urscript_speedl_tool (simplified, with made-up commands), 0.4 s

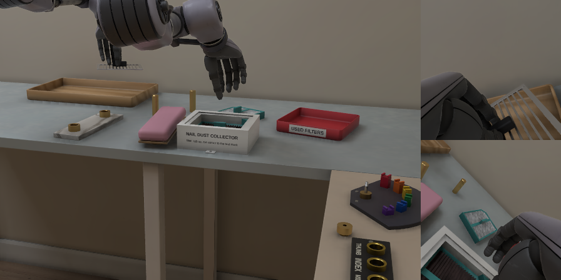R 30 266 1263, 16 98 6, 25 -10 96, 37, tips 15 21 124, 23 73 126, 5 73 125, -13 73 122, -34 74 110. L -293 268 1705, 5 99 10, 19 9 -98, 5, tips 15 -36 124, 21 -56 127, 5 -57 126, -11 -48 122, -29 -50 109. Base. Camera 395, 0 30 96, 100 -1 0

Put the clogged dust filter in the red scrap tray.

right: speedl(in_tool([0.026, -0.028, 0.126, 0.00, 0.00, 0.00]), a=5)
right: rq_move(189)
right: set_thumb([0.000, 0.016, 0.000])
right: set_index([-0.003, -0.019, 0.000])
right: set_middle([0.000, -0.016, 0.000])
right: set_ring([0.001, -0.016, 0.000])
right: set_little([0.003, -0.010, 0.000])
left: speedl(in_tool([0.000, 0.000, 0.000, 0.00, 0.00, 0.00]), a=5)
left: rq_move(255)
left: set_thumb([0.000, 0.000, 0.000])
left: set_index([0.000, 0.000, 0.000])
left: set_middle([0.000, 0.000, 0.000])
left: set_ring([0.000, 0.000, 0.000])
left: set_little([0.000, 0.000, 0.000])
set_base([0.000, 0.000, 0.000])
